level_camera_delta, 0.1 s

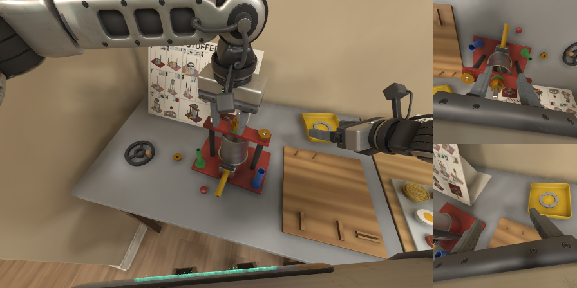R 306 351 310, -23 66 72, 95 0 30, 89. L 27 283 262, 0 100 1, -92 -1 40, 48. Base. Head -4 54. Camera 528, 0 81 59, 100 0 0

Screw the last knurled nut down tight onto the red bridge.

R500500500 L451536504499470500500 B500500500
